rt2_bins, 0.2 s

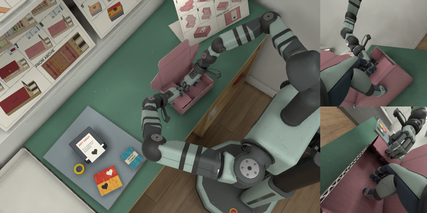R 475 -91 815, 0 0 -100, 32 95 0, 31, tips 13 18 104, 18 61 105, 3 61 105, -11 62 102. L 478 22 868, -5 -31 -95, 14 94 -32, 48, tips 12 -6 104, 18 -67 105, 3 -67 105, -11 -68 103. Base. Camera 138 498 2119, 28 -29 -92, -78 -62 -4

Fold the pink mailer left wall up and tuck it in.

0 128 128 128 128 128 128 136 128 128 129 128 128 128 128 128 128 128 128 128 129 130 113 150 125 126 161 129 122 128 128 130 128 128 130 128 128 131 128 128 128 128
